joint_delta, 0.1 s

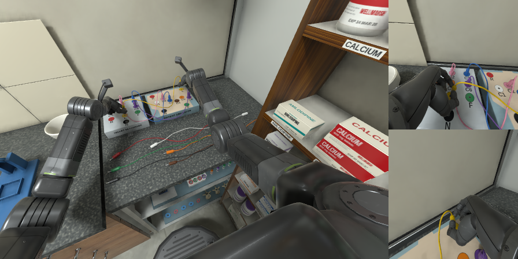R joints 59 3 -1 43 -2 -44 61, 788 -235 81, 53 44 -72, 68 -73 5, 2, tips 18 34 107, 18 58 108, 6 45 64, -10 43 56, -22 41 51. L joints 51 12 -33 73 24 -62 65, 679 73 77, 24 -56 -79, -92 -39 0, 2, tips 17 -35 106, 19 -58 107, 6 -45 64, -10 -43 56, -22 -42 51. Torso joints 341. Base. Camera 73 -30 531, 61 -25 -75, -37 -93 1

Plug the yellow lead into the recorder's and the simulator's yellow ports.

R500500500499500500500498t501506497i501496498m500500500r499500500l500500500 L497509504508508497494498t501496498i501504498m500500500r500501500l500501500 B500500500
